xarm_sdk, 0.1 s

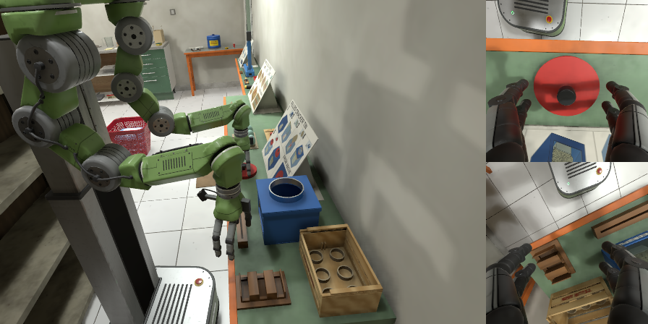R 408 -229 130, 1 0 -100, 30 95 0, 108, tips 18 -62 146, 18 62 147, -18 62 147, -18 -62 147. L 395 297 37, 0 0 -100, -13 99 0, 121, tips 19 69 147, 18 -68 148, -18 -69 148, -18 68 148. Base. Camera 504 -793 699, -9 86 -51, 100 6 -6
right.set_servo_cartesian([408.1, -229.4, 130.1, 179.9, 0.4, 162.7])
right.set_gripper_position(727)
right.move_thumb(18.4, -61.9, 146.3)
right.move_index(18.4, 61.9, 146.8)
right.move_middle(-18.4, 61.9, 146.8)
right.move_ring(-18.4, -61.9, 146.8)
left.set_servo_cartesian([395.4, 297.0, 36.6, -179.8, 0.0, -172.5])
left.set_gripper_position(817)
left.move_thumb(18.5, 68.8, 147.2)
left.move_index(18.4, -68.5, 147.7)
left.move_middle(-18.4, -69.0, 148.0)
left.move_ring(-18.4, 68.4, 147.6)
base.move(0.0, 0.0, 0.0)

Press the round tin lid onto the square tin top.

right.set_servo_cartesian([407.8, -229.3, 130.2, 179.8, 0.4, 162.7])
right.move_thumb(18.4, -61.9, 146.4)
right.move_index(18.4, 62.2, 146.7)
right.move_middle(-18.4, 61.5, 146.5)
right.move_ring(-18.4, -62.1, 146.8)
left.set_servo_cartesian([395.2, 296.8, 19.8, -180.3, 0.0, -172.5])
left.set_gripper_position(755)
left.move_thumb(18.5, 62.4, 149.1)
left.move_index(18.4, -59.1, 149.9)
left.move_middle(-18.4, -59.3, 150.6)
left.move_ring(-18.4, 58.0, 150.2)
